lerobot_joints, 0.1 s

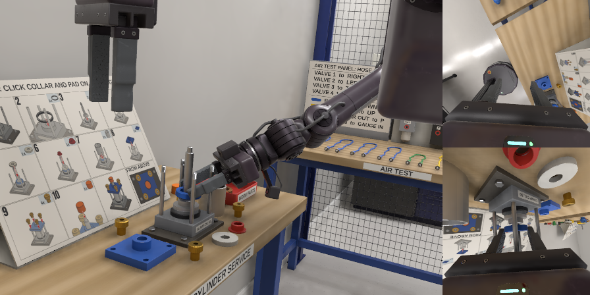R joints 41 61 -89 114 9 -12 -125, 476 -70 85, 62 64 -46, -72 69 0, 48. L joints 147 61 -132 127 -83 25 29, 378 276 292, 0 0 -100, 88 -48 0, 62. Torso joints 787. Base. Camera 26 678 358, 45 -87 -21, -88 -48 8
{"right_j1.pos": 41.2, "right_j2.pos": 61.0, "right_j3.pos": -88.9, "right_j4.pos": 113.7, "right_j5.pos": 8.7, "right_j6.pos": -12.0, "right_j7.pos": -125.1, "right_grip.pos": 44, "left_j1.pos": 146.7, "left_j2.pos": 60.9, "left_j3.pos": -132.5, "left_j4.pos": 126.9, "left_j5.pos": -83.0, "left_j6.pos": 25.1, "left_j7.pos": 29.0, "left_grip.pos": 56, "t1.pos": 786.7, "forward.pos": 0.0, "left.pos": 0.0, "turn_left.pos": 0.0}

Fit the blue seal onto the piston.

{"right_j1.pos": 40.9, "right_j2.pos": 60.7, "right_j3.pos": -89.0, "right_j4.pos": 113.1, "right_j5.pos": 9.0, "right_j6.pos": -11.7, "right_j7.pos": -125.4, "right_grip.pos": 39, "left_j1.pos": 146.7, "left_j2.pos": 60.9, "left_j3.pos": -132.5, "left_j4.pos": 126.9, "left_j5.pos": -83.0, "left_j6.pos": 25.1, "left_j7.pos": 29.0, "left_grip.pos": 56, "t1.pos": 786.7, "forward.pos": 0.0, "left.pos": 0.0, "turn_left.pos": 0.0}
